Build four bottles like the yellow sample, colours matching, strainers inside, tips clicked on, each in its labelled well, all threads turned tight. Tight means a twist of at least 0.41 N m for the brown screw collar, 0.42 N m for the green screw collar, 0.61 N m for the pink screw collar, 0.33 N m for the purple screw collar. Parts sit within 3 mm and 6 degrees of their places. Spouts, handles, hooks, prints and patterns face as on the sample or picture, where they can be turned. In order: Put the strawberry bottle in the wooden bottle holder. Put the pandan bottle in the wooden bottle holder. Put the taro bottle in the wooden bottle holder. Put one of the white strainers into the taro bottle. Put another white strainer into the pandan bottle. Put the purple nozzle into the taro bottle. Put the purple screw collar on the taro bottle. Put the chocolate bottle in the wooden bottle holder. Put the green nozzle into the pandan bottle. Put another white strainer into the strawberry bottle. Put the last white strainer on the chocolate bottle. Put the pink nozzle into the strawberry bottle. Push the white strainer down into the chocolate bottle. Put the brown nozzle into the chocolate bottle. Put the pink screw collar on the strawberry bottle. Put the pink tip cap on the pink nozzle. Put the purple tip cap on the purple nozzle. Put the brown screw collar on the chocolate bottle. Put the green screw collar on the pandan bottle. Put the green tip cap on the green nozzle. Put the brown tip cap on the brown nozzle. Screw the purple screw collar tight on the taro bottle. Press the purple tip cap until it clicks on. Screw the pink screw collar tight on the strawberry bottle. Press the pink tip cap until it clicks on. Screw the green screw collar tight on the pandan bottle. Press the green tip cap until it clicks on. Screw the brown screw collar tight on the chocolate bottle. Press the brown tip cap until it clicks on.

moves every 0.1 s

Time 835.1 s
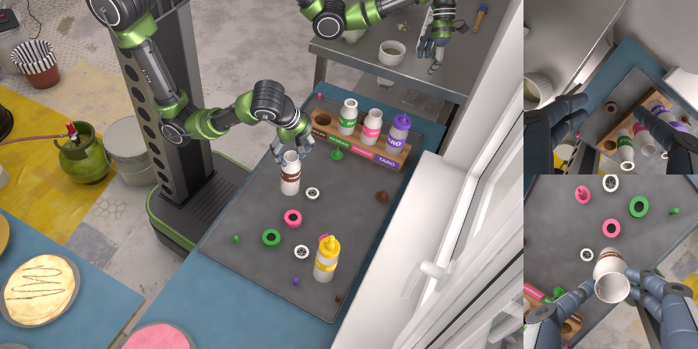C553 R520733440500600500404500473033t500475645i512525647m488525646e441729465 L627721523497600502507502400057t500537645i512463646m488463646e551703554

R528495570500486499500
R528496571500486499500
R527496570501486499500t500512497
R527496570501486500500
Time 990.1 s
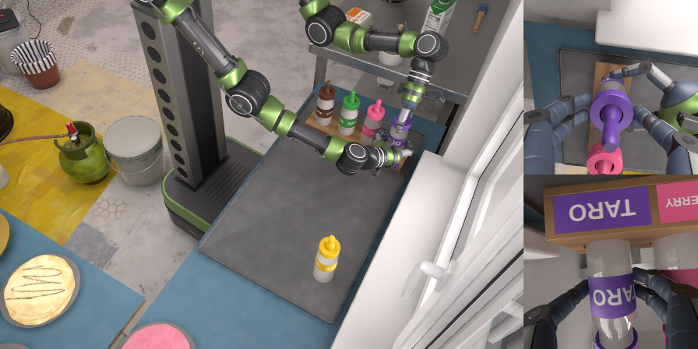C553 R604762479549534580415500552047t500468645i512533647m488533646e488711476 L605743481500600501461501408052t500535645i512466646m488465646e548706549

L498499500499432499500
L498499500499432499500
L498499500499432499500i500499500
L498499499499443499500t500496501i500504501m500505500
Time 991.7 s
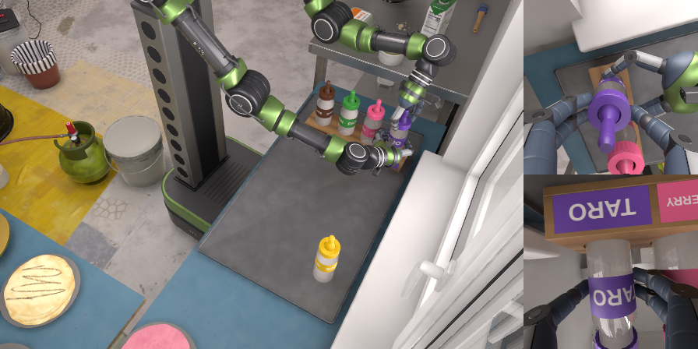C553 R604762479549534580415500552047t500469645i512533647m488533646e488711476 L605743480500600500422500437046t500532645i512468647m488468647e552701546

L499499501500476500500t500502500i500497500m500497500
L499499501500451500500t500503500i500497500m500496500
L499499501499438500500m500497500
L499499501499433500500m500499500
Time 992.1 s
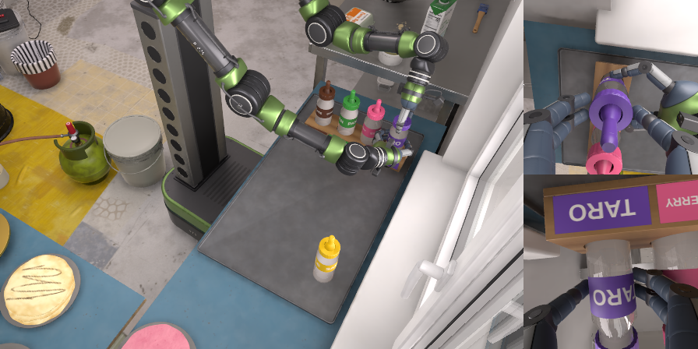C553 R604762479549534580415500552047t500468645i512533647m488533646e488711476 L605743481500600501461501408053t500535645i512466647m488465647e548706549

L499499500499433500500
Rt500521494 L498499500499432499500
L498499499499432499500
L498499499499443499500t500496501i500505500m500505500
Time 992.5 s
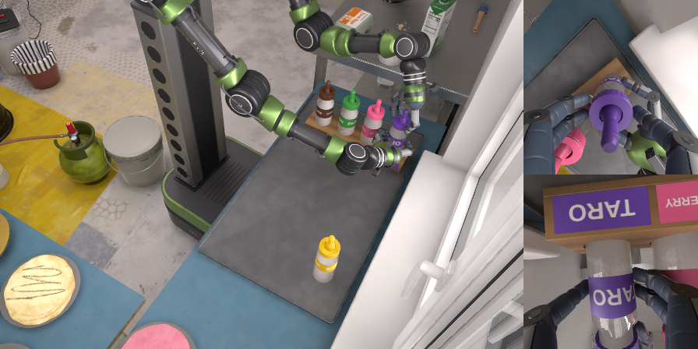C553 R604762479549534580415500552047t500468645i512533647m488533646e488711476 L605743481500600501526501403053t500535645i512465646m488465647e539714553

L499499499499462499500
L499499500499481499500t500496500i500505500m500505500
Lt500497499i500502499m500502499
Lt500490497i500506498m500507498
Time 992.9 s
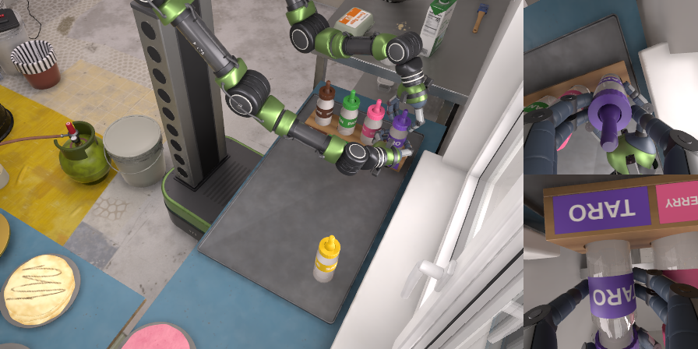C553 R604762479549534580415500552047t500468645i512533647m488533646e488711476 L605743480500600500556500417047t500532645i512469646m488468647e536715553

Lt500483495i500512497m500513497
Lt500481495i500514497m500514497
Lt500481495i500515497m500515497
L499498500500503500500t500482495i500514497
L499499501500521500500t500483495m500514497
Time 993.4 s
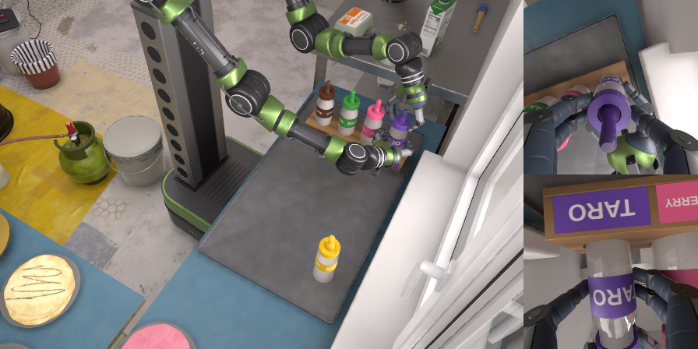C553 R604762479549534580415500552047t500468645i512533647m488533646e488711476 L605743480500600500555500416044t500530645i512470646m488469646e536715553

L499499501500541500500t500484496i500513498
R499499501 L499499501500558500500t500485496m500513497
L500499501500565500500i500512498
L500499500500567500500m500512498
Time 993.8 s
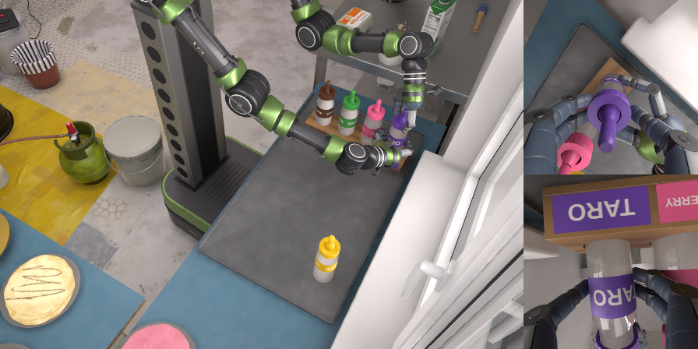C553 R604762479549534580415500552047t500469645i512533647m488533646e488711476 L605744481501600501498501400044t500530645i512470646m488469646e541713552

L500499500500568501500t500486497
L499498500500568501500i500511498m500511498
L499498500499565501500t500490498i500508498m500509498
L499499500499549501500t500496499i500503499m500503499
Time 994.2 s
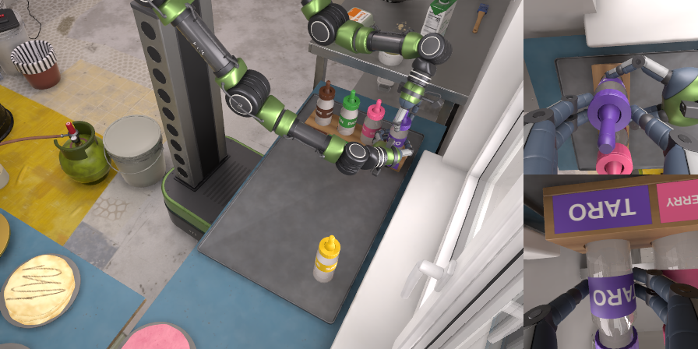C553 R604762479549534580415500552047t500468645i512533647m488533646e488711476 L605744480501600501438501422044t500530645i512470646m488469647e549704548

L499499501499526501500t500501500i500499500m500499500
L499499501500492500500t500502500i500498500m500498500
L499499501500463500500t500503500i500497500m500496500
L499499501500443500500t500503500i500496500m500496500
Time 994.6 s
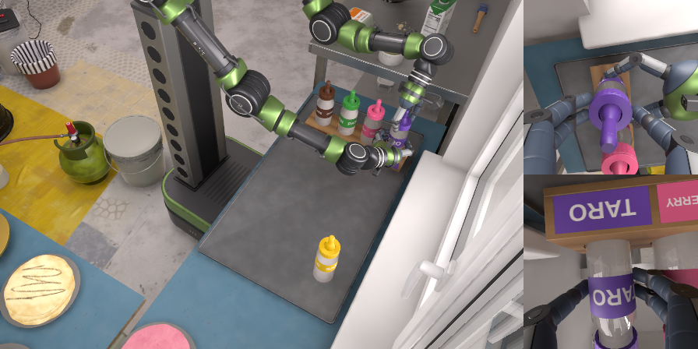C553 R604762479549534580415500552047t500468645i512533646m488533646e488711476 L605744480500600500431500427049t500534645i512468646m488467647e550703547

L499499501500435500500
L498499500499432500500
L498499500499432499500
L498499499499432499500
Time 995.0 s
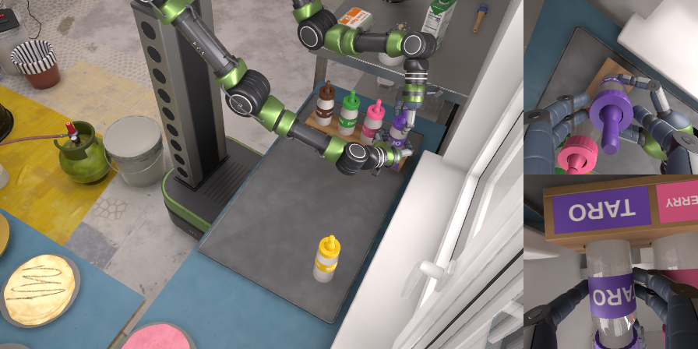C553 R604762479549534580415500552047t500468645i512533647m488533646e488711476 L605744481500600501507501400054t500535645i512465646m488465647e542712552

L498499499499436499500t500496500i500504500m500504500
L499498499499452499500i500505500m500505500
L499499499499475499500t500496500m500505500
L499499500500509500500t500500501i500500501m500501500
